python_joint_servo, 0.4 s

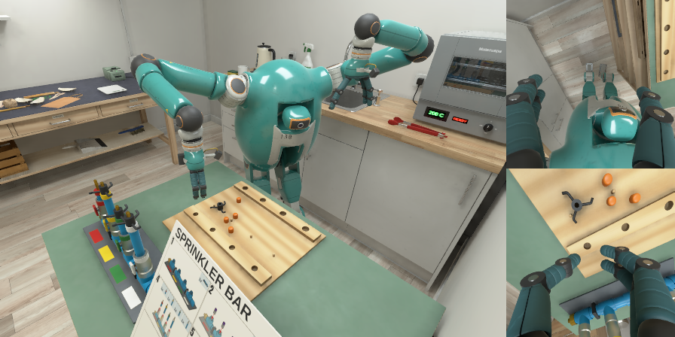R joints 53 112 -50 117 103 -70 26, 357 -459 115, 7 -1 -100, 100 -3 7, 27, tips 0 -23 145, 12 21 146, -12 22 146. L joints 122 61 -63 114 -55 101 -3, 325 97 330, 0 0 -100, 0 -100 0, 126, tips 0 75 145, 12 -74 147, -12 -74 147. Torso joints 468. Base. Camera 1057 -547 635, -79 31 -53, 36 93 2
right.servo_j([0.923, 1.961, -0.879, 2.045, 1.791, -1.216, 0.450])
right.gripper.move(0.027)
right.move_thumb(0.000, -0.023, 0.145)
right.move_index(0.012, 0.021, 0.146)
right.move_middle(-0.012, 0.022, 0.146)
left.servo_j([2.123, 1.057, -1.106, 1.994, -0.965, 1.769, -0.051])
left.gripper.move(0.126)
left.move_thumb(0.000, 0.075, 0.145)
left.move_index(0.012, -0.074, 0.147)
left.move_middle(-0.012, -0.074, 0.147)
torso.move(0.468)
base.move(0.000, 0.000, 0.000)

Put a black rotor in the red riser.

right.servo_j([0.877, 1.877, -0.902, 2.134, 1.684, -1.151, 0.352])
right.move_thumb(0.000, -0.022, 0.145)
